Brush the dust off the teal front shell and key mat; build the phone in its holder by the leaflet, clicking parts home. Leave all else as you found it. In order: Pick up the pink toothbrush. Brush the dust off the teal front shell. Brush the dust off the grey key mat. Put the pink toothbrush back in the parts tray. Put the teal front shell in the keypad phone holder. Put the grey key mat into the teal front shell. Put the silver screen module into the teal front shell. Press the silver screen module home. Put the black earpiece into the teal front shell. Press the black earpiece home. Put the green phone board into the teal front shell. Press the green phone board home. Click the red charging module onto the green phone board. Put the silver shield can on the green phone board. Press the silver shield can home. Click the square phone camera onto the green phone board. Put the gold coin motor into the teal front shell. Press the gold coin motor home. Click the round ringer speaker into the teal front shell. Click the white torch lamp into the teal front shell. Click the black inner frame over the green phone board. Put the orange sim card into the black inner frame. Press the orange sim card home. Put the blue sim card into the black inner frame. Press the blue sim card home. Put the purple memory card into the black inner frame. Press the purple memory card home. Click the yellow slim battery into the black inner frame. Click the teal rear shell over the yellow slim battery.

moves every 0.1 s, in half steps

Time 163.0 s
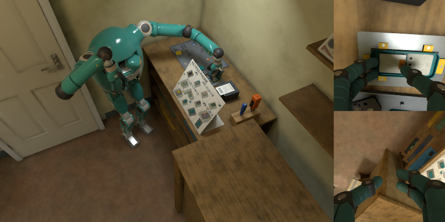C554 R428760469519597484550505586022t500480645i512519646m488519647e357744458 L577851579502600498411501454036t500527646i512474646m488474647e526791635

L480484525
L482492528
L487496518
L493498509
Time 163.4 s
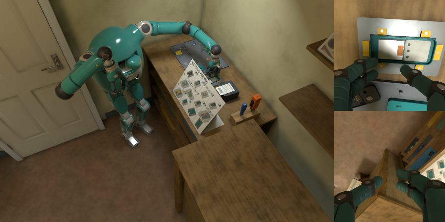C554 R428760469519597484550505586022t500480645i512519646m488519647e357744458 L573849584502600498411501454036t500527646i512474646m488474647e524789642

hold
hold
hold
L507500497502500498500
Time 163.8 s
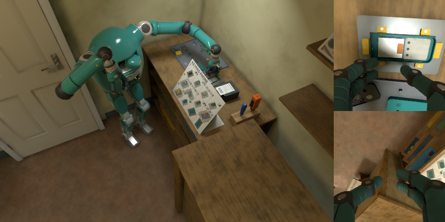C554 R428760469519597484550505586022t500480645i512519646m488519647e357744458 L573849584502600498411501454036t500527646i512474646m488474647e524788643

L515500492505500495500
L526500490507502493500
L532500488509500491500
L530506486509500491500
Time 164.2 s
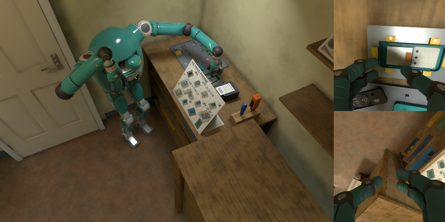C554 R428760469519597484550505586022t500480645i512519646m488519647e357744458 L579849582508600504412509454036t500527646i512474646m488474647e526789637

L528510488507500491500
L519512493
L508512497
L502510500
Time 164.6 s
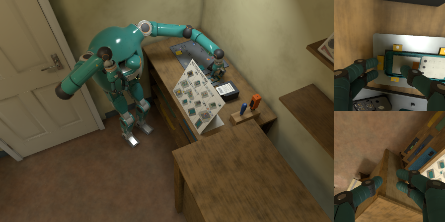C554 R428760469519597484550505586022t500480645i512519646m488519647e357744458 L582852580510599506412512454036t500527646i512474646m488474647e526790632

L500510502
L500508500
L500508500
L500510500
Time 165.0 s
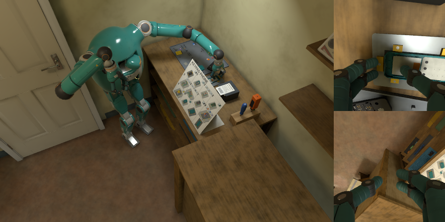C554 R428760469519597484550505586022t500480645i512519646m488519647e357744458 L582853580511599506412512454036t500526645i512474646m488474647e526791632

L500512500t500501500
L500514500
L500516500t500502501
Lt500503501
L502512500
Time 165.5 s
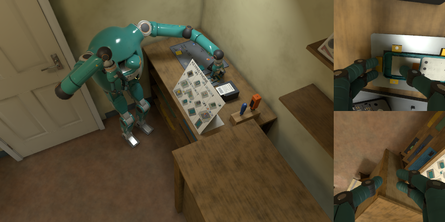C554 R428760469519597484550505586022t500480645i512519646m488519647e357744458 L582853580510599506412512454034t500525644i512474646m488474647e526791632

L502506500t500504502
L502500500t500504502
L502492500t500504502
L498486502t500504502
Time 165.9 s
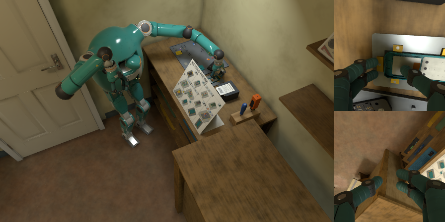C554 R428760469519597484550505586022t500480645i512519646m488519647e358744458 L583853580510599506412512454037t500528646i512474646m488474647e526791632

L485478506497500504500t500502500
L470478512494500511500t500499499
L459488516492500515500t500498499
L457498518492500515500
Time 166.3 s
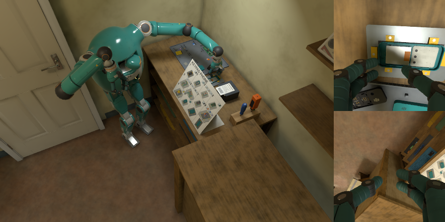C554 R428760469519597484550505586022t500480645i512519646m488519647e357744458 L577849583504600503411505454038t500529646i512474646m488474647e526788638

L472500510
Lt500499500
hold
hold
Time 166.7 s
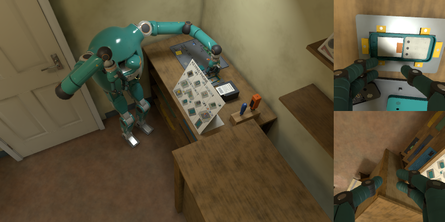C554 R428760469519597484550505586022t500480645i512519646m488519647e357744458 L573849584500600500411501454037t500528646i512474646m488474647e525788641

L499488510t500495500i500504500m500505500
L497476522500496502500t500488500i500512500m500512500
L494476544500474500500t500488500m500512500
L489484563500452500500t500492500i500508500m500507500
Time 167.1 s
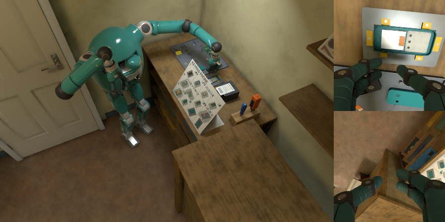C554 R428760469519597484550505586022t500480645i512519646m488519647e357744458 L572845589500600500415500447019t500519646i512482647m488482647e524785646

L488490573500436500500t500497499i500502499m500503499
L488494573500426500500t500497500i500503500m500504500
L488498573500424500500t500497499i500502499m500502499
L489500575500422500500i500501500
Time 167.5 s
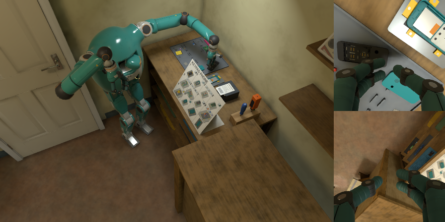C554 R428760469519597484550505586022t500480645i512519646m488519647e357744458 L570844605500600500453500412011t500514645i512486646m488487647e519779660

L489500575500422500500t500499500m500501500
L487500575500422500500t500499500i500501500m500501500
L488500573500422498500t500500501i500502501m500501501
L489500575500422500500t500499500i500501500m500501500
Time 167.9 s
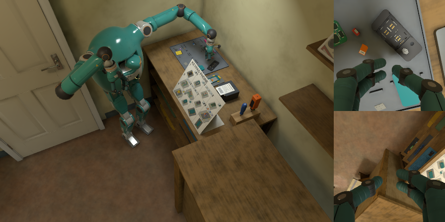C554 R428760469519597484550505586022t500480645i512519646m488519647e357744458 L567844621500600500511500401008t500513645i512487646m488488646e512768670

L489498575500422500500t500501500i500501500
L489498575500422500500
L487500575500424500500
L487500575502424500500
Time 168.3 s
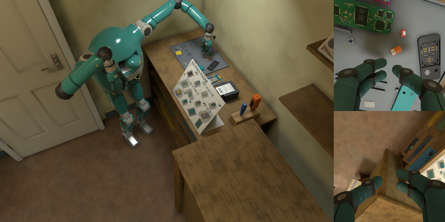C554 R428760469519597484550505586022t500480645i512519646m488519647e357744458 L565844637500600499564499423009t500514645i512488646m488488646e506754673

L487498575502422500500
L487498575500422498500
L487498575500422498500
L487498575500424500500
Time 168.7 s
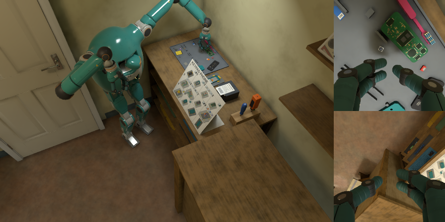C554 R428760469519597484550505586022t500480645i512519646m488519647e357744458 L562844654501600500596499473009t500514645i512488646m488488646e503743671

L489498575500424500500
L488500573502424500500
L488500573502424500500
L487500575502424500500
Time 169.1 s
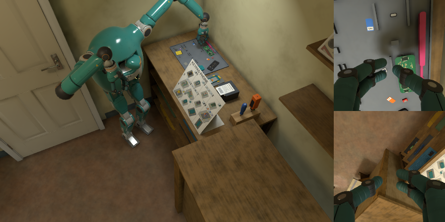C554 R428760469519597484550505586022t500480645i512519646m488519647e357744458 L559844670500600500595500530009t500514645i512488646m488488646e501738670

L487502575500426498500
L488508571500432498500
L489512561500460500500
L491518547
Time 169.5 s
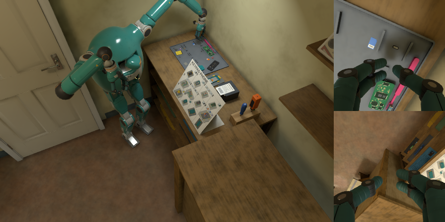C554 R428760469519597484550505586022t500480645i512519646m488519647e357744458 L557845685500600500571500570009t500514645i512488646m488488646e501739671

L494522529502498500500
L498520514502500500500
L499512504
hold
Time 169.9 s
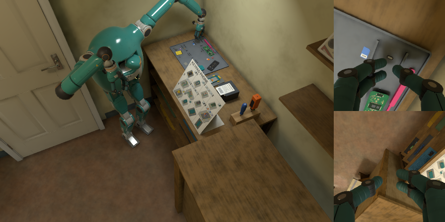C554 R428760469519597484550505586022t500480645i512519646m488519647e357744458 L556849689500600500571500571009t500514645i512488646m488488646e502743672

hold
L500506500
L500514500
L500520500
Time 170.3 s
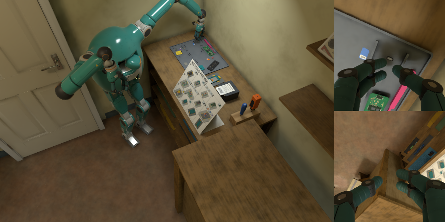C554 R428760469519597484550505586022t500480645i512519646m488519647e357744458 L556851689500600500571500570009t500514645i512488646m488488646e502744673

L500524498
L498526500
L498526500
L500522500
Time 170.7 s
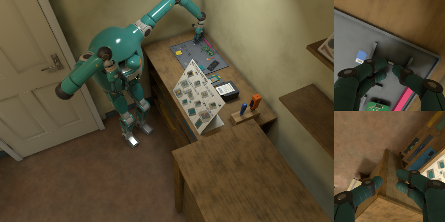C554 R428760469519597484550505586022t500480645i512519646m488519647e357744458 L556857689500600500571500570009t500514645i512488646m488488646e503747674

L502514500
L500506500
hold
Lt500497499i500502499m500502499
Lt500494498i500504499m500504499
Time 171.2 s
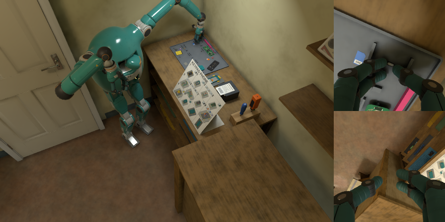C554 R428760469519597484550505586022t500480645i512519646m488519647e357744458 L556857689500600500571500570008t500514645i512488646m488488646e503749674

hold
L500502500498500498500i500503499
L500502502497500493500t500500501i500500501m500501500
Lt500502501i500499501m500499501
